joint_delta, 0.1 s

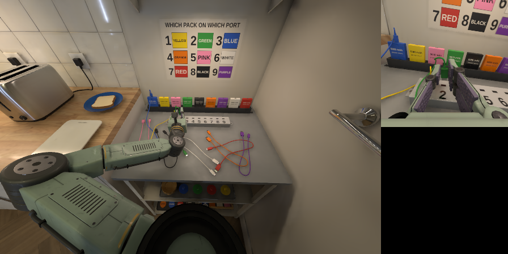R joints -74 97 113 133 18 -60 61, 799 67 88, 100 0 -8, 1 -99 13, 16. Torso joints 595. Base. Head 1 45. Camera 238 1 527, 71 1 -70, 1 -100 0

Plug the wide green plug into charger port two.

R512511517488511510521484 B500500500 E499500
